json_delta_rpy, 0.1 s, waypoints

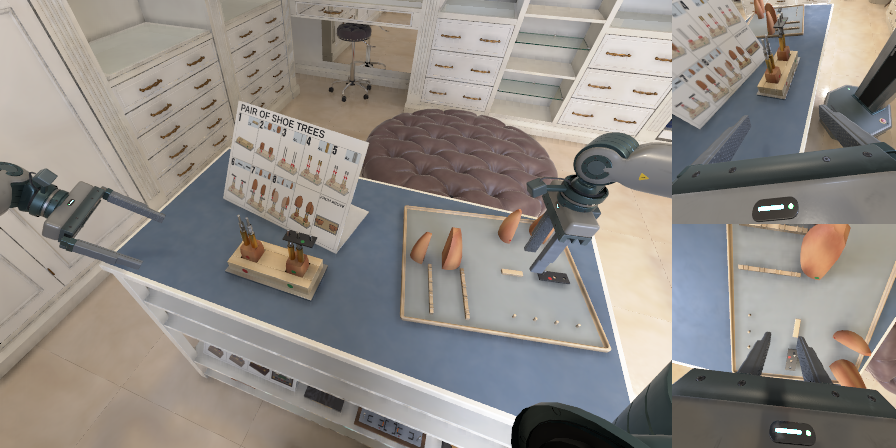R 401 -588 117, 0 1 -100, 86 -51 0, 48. L 720 219 134, -24 -75 -62, -95 30 0, 128. Base. Head -19 46. Camera 132 -28 677, 66 -23 -72, -33 -95 0

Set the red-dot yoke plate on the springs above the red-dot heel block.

{"right": {"position": {"x": -8.1, "y": -40.6, "z": -5.8}, "rotation": {"roll": -0.2, "pitch": -0.1, "yaw": -3.3}}}
